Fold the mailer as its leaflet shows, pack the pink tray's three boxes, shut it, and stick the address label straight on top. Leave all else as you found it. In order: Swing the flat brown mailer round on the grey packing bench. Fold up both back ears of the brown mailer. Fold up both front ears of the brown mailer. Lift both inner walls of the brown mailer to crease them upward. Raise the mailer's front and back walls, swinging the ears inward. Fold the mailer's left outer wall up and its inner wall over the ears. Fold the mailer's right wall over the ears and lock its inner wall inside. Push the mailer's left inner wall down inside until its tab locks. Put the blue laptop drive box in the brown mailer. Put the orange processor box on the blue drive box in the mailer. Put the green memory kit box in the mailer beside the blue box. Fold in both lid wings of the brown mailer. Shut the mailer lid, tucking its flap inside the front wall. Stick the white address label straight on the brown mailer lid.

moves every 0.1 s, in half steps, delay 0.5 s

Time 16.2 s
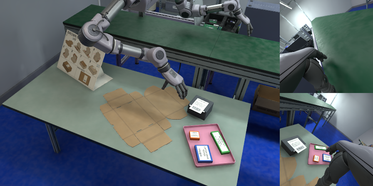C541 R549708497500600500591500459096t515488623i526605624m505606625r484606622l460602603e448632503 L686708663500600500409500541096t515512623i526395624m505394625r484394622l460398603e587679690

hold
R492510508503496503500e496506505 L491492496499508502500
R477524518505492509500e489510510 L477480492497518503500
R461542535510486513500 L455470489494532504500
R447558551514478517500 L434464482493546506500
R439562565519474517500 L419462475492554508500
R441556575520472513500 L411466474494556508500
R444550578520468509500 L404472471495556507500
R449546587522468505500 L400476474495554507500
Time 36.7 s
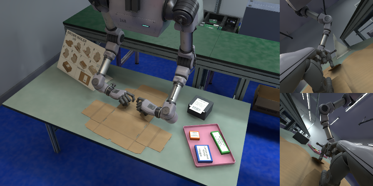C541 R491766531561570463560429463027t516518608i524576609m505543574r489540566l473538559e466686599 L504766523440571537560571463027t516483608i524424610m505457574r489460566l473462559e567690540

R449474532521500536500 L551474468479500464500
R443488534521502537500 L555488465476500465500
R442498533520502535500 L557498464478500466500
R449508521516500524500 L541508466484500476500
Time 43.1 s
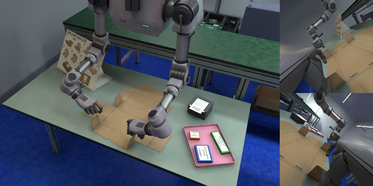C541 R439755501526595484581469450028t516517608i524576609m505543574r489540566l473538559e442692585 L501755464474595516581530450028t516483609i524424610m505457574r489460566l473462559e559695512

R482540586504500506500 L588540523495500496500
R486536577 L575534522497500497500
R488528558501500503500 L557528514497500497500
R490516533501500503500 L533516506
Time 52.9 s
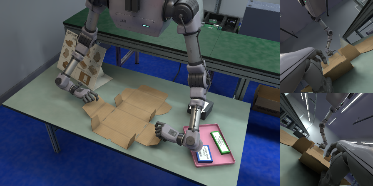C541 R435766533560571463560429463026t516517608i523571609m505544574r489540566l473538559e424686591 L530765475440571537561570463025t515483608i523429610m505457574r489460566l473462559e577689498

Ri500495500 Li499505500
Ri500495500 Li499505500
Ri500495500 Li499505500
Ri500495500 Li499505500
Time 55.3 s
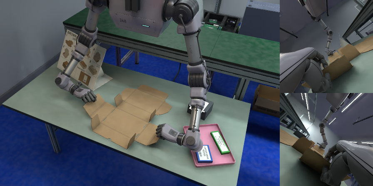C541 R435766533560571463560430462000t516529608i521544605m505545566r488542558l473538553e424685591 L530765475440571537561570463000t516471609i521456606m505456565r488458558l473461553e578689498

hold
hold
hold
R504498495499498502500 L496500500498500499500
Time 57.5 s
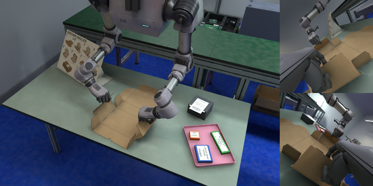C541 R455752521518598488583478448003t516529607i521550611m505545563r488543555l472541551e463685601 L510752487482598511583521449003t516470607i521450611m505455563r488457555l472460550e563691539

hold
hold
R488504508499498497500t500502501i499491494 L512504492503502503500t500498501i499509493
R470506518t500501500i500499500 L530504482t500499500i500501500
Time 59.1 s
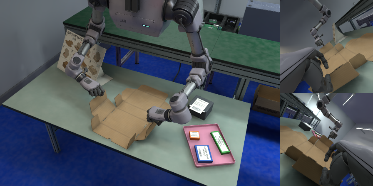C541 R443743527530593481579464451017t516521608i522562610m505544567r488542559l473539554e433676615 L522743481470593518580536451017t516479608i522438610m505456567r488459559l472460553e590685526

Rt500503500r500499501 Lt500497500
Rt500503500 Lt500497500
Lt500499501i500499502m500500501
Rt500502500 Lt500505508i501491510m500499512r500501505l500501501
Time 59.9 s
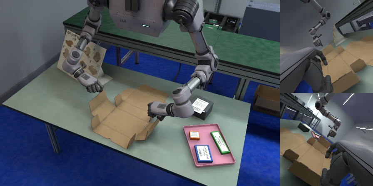C541 R442738526529594482580466451018t516523609i523569610m505544574r489540566l473537559e430674616 L523738482471594518580534451018t516477609i523431610m505456574r489460566l473462560e594683526

Li501494498m500475502r497462507l489449508
Lt500503499i500497499m500487499r498483498l495475495
Lr499489498l498490496
hold
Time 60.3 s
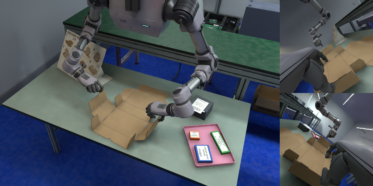C541 R442738526529594482580466451017t516524608i523569610m505544574r489540566l473537559e430674616 L523738482471594518580534451076t515503625i525401626m505423622r488438615l472454598e594683526

Rt500499501i500502502m500500501 Ll499496498
Rt499493509i501510511m500501514r500499506l500499502
Rt499480515i502524516m500515536r500504530l501498517
Rt500472514i503531512m500546548r499526551l498513541
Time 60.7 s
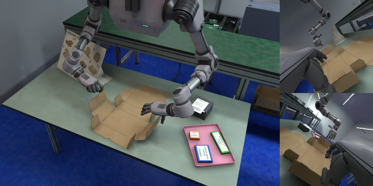C541 R442738526529594482580466451017t516525608i523569610m505544574r489540566l473537559e430674616 L523738482471594518580534451096t515512623i526395624m505395625r484398622l461402605e594683526

Rt501472506i502526503m500559536r495562548l491547546
Rm500548515r495563527l488562528
Rm500524501r497537506l490547506
Rt500496499m500509499r499515498l495523495
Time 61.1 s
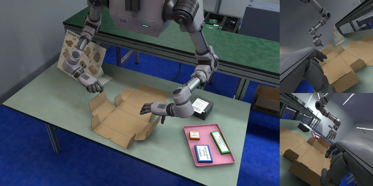C541 R442738526529594482580466451030t515517617i524580621m505544589r489538575l473536563e430674616 L523738482471594518580534451096t515512623i526395624m505394625r484394622l460398603e594683526

Rr499506499l498511495
hold
hold
hold
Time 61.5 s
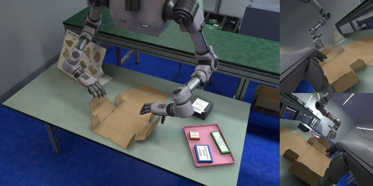C541 R442738526529594482580466451096t516490623i526603625m505603625r484601623l463592608e430674616 L523738482471594518580534451096t515512623i526395624m505394625r484394622l460398603e594683526

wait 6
R498500490505500498500t500504501i500501500m500498500r500499500l500499501 L502500510495500502500t500495501i500504501m500501500r500501500
R497498481511500496500t500510501i500497500m500495500r500496500l501496502 L505498519488500503500t500491501i499507501m500505500r500504500l501503502
R499498473515500496500t500513501i499493500m500492500r501492500l501494503 L506498527485500504500t500489501i499510501m500508500r501508500l501505503
R496500470518500495500t500513501i499491500m500490501r501490500l502493503 L502498531484498506500t500489500i499510500m500510500r501510500l502508504
R496498465518500495500t499511500i499490499m500489500r501489500l502493503 L503498534482498505500t500489500i499510500m500511500r501511500l502508504
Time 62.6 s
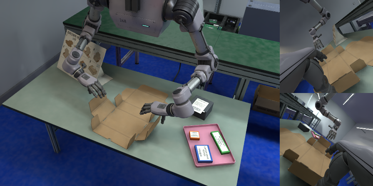C541 R442738526529594482580466451096t515488623i526603625m505607625r484607622l460601604e430674616 L523738482471594518580534451096t515512623i526395624m505394625r484394622l460398603e594683526

R496498463519500495500t499511500i499490500m500489500r501489500l502492503 L505498537480500506500t500489500i499510500m500511500r501511500l502508503
R495500463520498494500t500512500i499490500m500489500r501489500l502492502 L506500540480500506500t500488500i499511500m500511500r501511500l502509502
R493500462518498493500t500512500i499490500m500489500r501489500l502491501 L507500538481500505500t500488500i499511500m500511500r501511500l502509501
R489502460518500495500t500512500i499489500m500488500r501489500l502491500 L506502540481502505500t500488500i499511500m500511500r501511500l502508500
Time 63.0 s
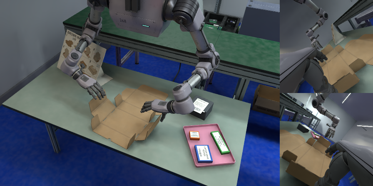C541 R442738523532594489579467448089t516497624i525599626m505602625r484602622l461598605e431678611 L524738485469594511579532449089t515504624i525402626m505398625r484398622l461400604e596681531

R489504456517498496500t500510500i499489500m500488500r501489500l502490500 L511506544481506505500t500490500i499511500m500511500r501511500l501507499
R486508452517498496500t500509500i499488500m500488500r501489500l502490500 L516512548481508503500t500491500i499511500m500511500r501511500l502507499
R484514447516498498500t500503500i499490500m500489500r501489500l502490500 L516516553479510502500t500493500i499506500m500512500r501511500l502508500
R482520446516498498500t500502500i500495500m500495500r500494500l501496500 L517522556478512501500t500498500i500505500m500505500r500505500l502510500
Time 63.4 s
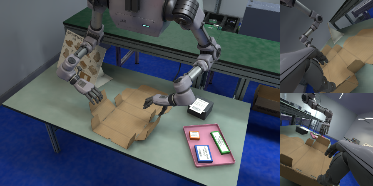C541 R441738514537593504578472444059t515512624i524585625m505587625r486587622l464586610e435688594 L525738494464593495578528444059t515489624i524417626m505413625r486413622l464415610e599674546

R482522446517498496500t500499500i500499500m500500499r500495500l501496500 L519526556477514498500t500498500m500505500r500505500l501505500
R483524453515498496500t500505499i500498500m500500499l501497500 L516526548478512499500i500503500m500500499l501504500
R485526459514498498500t500501500i500499500m500498500l500499500 L512528542479510502500t500492498i500506498m500502499
R493526471514498498500t500501500m500501501l500498500 L510530531481508503500t500499500i500500499m500501500
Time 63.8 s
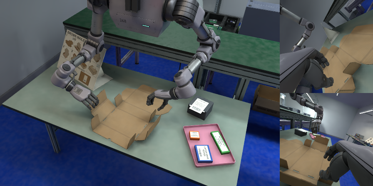C541 R438739505540590517577477441032t515524624i523571625m505572625r487573622l466574610e436692576 L527739503461591483575521437033t515477624i523430626m505427625r487427622l466424609e599667559

R500526480513498495500t501508498i500495499m500498500 L505530519483506504500t500496499i500502499
R502530495514500493500t500500501i500499500m500499500 L498532505484502506500t501493499i500503500m500502500
R505532502514500493500t500503500i500498500 L493532497485500509500t500501500i500498500m500499500
R509534508512500492500t499496501i500502500m500499500 L491534492488500508500t500504501i500497501m500500501
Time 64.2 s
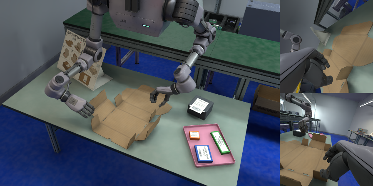C541 R434744494542586528578481440027t515527624i522567625m505569624r487567622l467568610e435693557 L531745514459587472569509428026t515474624i522434626m505433625r487433622l467432610e594660570

R512536512512500492500t500498500i500502500 L488534488489500506500m500499501
R512532512 L486530487493500506500
R513530515503500499500 L487528485
R513526515 L489526484
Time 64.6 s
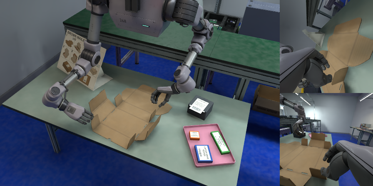C541 R434749491546581537578484439020t516531623i522564625m505568625r487567622l468567610e434692550 L531751517455581463566502425019t515469623i522437624m505434625r487434622l468432610e592660572

R511522514 L487524485
R511520514 L487520485
R510516513 L490516489
R506510507 L496510494
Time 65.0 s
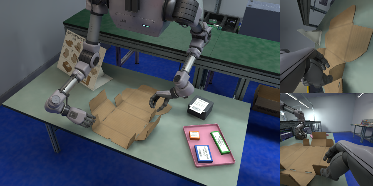C541 R437757494550575543577485438024t515527624i522566625m505567625r487567622l468567610e434691545 L528758514450575456566500425024t515473624i522434625m505433626r487434622l468432610e589665569

hold
hold
hold
Rt500502500i500499500m500499500r500497500l500498500 Lt500498500i500502500m500503500r500502500l501503500
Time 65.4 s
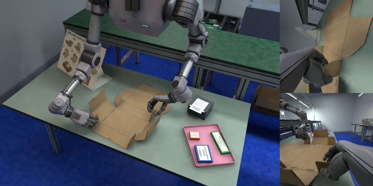C541 R440762497550575544577485438025t515527624i522566625m505567625r487567622l468567610e436691546 L525763511450575456566500425024t515473624i522434625m505433626r487434622l468432610e585670566

Rt500505500i500496500m500496500r501494500l501495500 Lt500495500i500505500m500506500r500505500l501506500
Rl501495500
Rt500504500i500496500m500496500r501494500l501494500 Lt500496500i499505500m500506499r500505500l501506500
Rt500504500i500496500m500496500r501494500l501494500 Lt500496500i499505500m500506499r500505500l501506500
Rt500504500i500496500m500496500r501494500l501494500 Lt499496500i499505500m500506500r500505500l501506500
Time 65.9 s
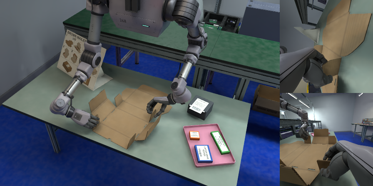C541 R440763498550575544577485438024t515527624i522566625m505567625r488566622l468567610e436691546 L525764510451575457566500425024t515473624i522434625m505434626r488434622l468433610e585670566

Rt500504500i500496500m500496500r501494499l501494500 Lt499496500i499506500m500505500r500505500l501507500
Rt500504500i500496500m500496500r501494499l501494500 Lt500496500i499506500m500505500r500505500
Rt500499500i500496500m500496500r500499499l500499500 Lt500496500i499506500m500505500r500505500
Ri500495500m500495500 Lt500499500i500502499m500500499r501506500l501503499
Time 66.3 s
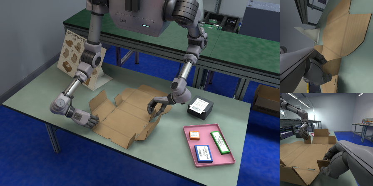C541 R440763498550575544577485438014t515533624i522562625m505562625r488559622l469560610e436691546 L525764510451575457566500425012t516467624i522440626m505441625r488440622l469440610e585670566

Rt500500499i500495500m500495500 Lt502486495i499508496m500502498r500505500l501503499
Ri500495500m500495500 Lt503473488i499515493m500505497
Rt501509498i500497499m500499499l500498499 Lt505465481i498520490m500508496l500501500
Rt502522493i499492496m500497498r500498499l500497499 Lt504469484i498521490
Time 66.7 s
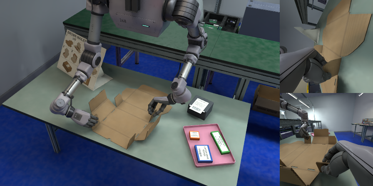C541 R440763498550575544577485438007t515534625i521557625m505557625r489554622l470555610e436691546 L525764510451575457566500425003t515464625i521445626m505448625r489446622l471447610e585670566

Rt504533485i499486492m500494495r500496499l500497499 Li498523489m500508496r500502500l500501500
Rt504533484i499485492m500491495r500495498l500497499
Ri499483491m500489494r500494497l500497499
R500500500r501493497l500497499 L500500500
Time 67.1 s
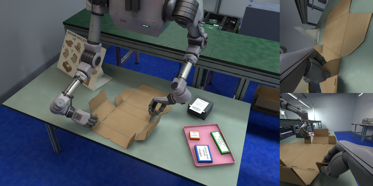C541 R440763498550575544577485438003t515534624i521551625m505552625r489555621l470556610e436691546 L525764510451575457566500425000t515459623i521445626m505449624r489451622l471450609e585670566

Rr500494497l500497499 L499500502
R500500500m500490495l500498499
L499500502
R501500498
R500498500499500502500
